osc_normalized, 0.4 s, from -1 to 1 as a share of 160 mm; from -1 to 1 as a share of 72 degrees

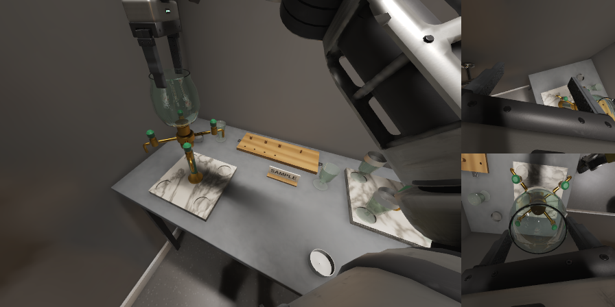R 525 -32 403, 0 0 -100, -89 45 0, 92. L 473 234 546, 67 21 -71, 29 -96 0, 110. Base. Head -20 43. Camera 118 -29 510, 69 -25 -68, -35 -94 0

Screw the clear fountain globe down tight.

[0.001, 0.006, 0.000, -0.001, 0.001, -0.002, -0.89, 0.000, 0.000, 0.000, 0.000, 0.000, 0.000, -1.00, 0.000, 0.000, 0.000, 0.000, 0.000]
